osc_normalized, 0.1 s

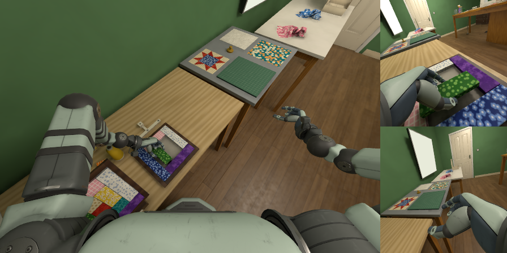R 500 -380 256, 68 57 -46, 65 -76 0, 34, tips 13 7 105, 13 71 106, 5 36 62, -8 34 55. L 406 157 43, -36 -41 -84, -75 66 1, 26, tips 12 -13 105, 12 -64 105, 6 -38 53, -9 -36 47. Base. Head 0 58. Camera 123 -1 749, 53 0 -85, 0 -100 0

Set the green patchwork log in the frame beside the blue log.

[0.000, 0.000, 0.000, 0.000, 0.000, 0.000, 0.19, 0.000, 0.000, 0.000, 0.000, 0.000, 0.000, 0.000, 0.000, 0.000, 0.000, 0.000, 0.000, 0.000, -0.009, -0.005, -0.013, 0.008, 0.007, 0.73, 0.000, 0.000, 0.000, 0.000, 0.000, 0.000, 0.000, 0.000, 0.000, 0.000, 0.000, 0.000, 0.000, 0.000, 0.000, 0.000, 0.000]
